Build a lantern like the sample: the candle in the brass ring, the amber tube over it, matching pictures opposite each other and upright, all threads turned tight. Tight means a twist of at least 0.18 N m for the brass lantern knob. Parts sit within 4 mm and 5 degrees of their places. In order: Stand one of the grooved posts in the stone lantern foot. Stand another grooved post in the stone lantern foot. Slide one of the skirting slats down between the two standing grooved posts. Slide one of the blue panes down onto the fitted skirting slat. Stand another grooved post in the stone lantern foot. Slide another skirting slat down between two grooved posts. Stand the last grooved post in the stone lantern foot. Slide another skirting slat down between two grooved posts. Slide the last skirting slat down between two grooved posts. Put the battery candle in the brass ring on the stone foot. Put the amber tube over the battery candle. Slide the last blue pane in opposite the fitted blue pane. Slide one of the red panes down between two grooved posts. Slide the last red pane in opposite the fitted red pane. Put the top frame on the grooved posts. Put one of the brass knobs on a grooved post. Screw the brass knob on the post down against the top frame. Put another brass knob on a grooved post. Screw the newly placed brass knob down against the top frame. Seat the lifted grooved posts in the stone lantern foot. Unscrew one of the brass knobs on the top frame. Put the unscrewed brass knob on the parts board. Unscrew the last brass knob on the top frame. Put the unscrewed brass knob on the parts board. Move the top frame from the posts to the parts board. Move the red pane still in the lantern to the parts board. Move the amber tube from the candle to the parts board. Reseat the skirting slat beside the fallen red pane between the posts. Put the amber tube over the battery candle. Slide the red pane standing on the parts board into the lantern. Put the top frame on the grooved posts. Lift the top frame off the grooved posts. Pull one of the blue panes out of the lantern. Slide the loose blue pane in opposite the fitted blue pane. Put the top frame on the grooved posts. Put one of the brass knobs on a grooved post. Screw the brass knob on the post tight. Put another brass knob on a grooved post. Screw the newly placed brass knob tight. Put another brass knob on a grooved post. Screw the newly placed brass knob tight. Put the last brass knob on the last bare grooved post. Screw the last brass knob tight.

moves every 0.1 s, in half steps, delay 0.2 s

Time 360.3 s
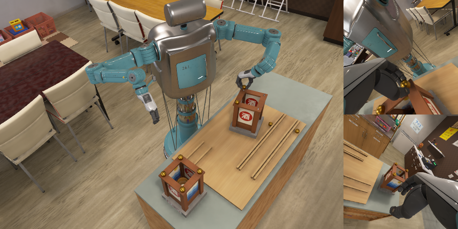C547 R454738470500600500541500409046t515516624i521577625m505577625e380704525 L582760538500600499587500451016t515472624i523439625m506443625e627715588

L500514500
L500510500
hold
hold
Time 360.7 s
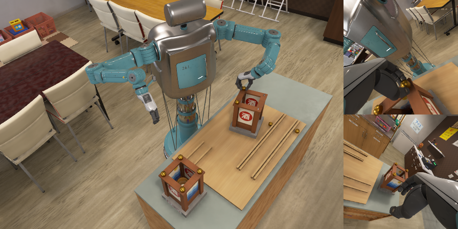C547 R454738470500600500541500409046t515516624i521577625m505577625e380704525 L582763538499600499587500451016t515472624i523439625m506443625e627716588

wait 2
L504502500501498498500t500490498i499506498m500505498
L506504500501490496500t500501500i500501500m500501500
L506504500503460499500i500499500m500499500
L504504501502426501500
L503502503500410500500t501499500i500499500m500499500
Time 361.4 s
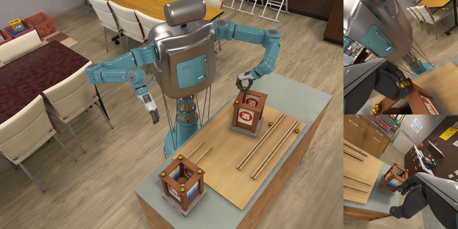C547 R454738470500600500541500409046t515516624i521577625m505577625e380704525 L582763538500600500589499454017t515473625i524440625m506443625e627716588

L503500503500406500500e516484586
L502500501500406500500i500499500
L502500501500414500500m500503499
L501500503499446502500m500504498
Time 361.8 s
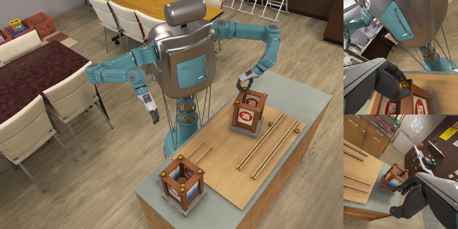C547 R454738470500600500541500409046t515516624i521577625m505577625e380705525 L583763538501600501599499511021t515475625i524438626m507439626e631715603

L501500503499488502500t501499499
L502500501500544500500m499504498
L501500498500588500500m499505498
L501500498500608500500e490510406
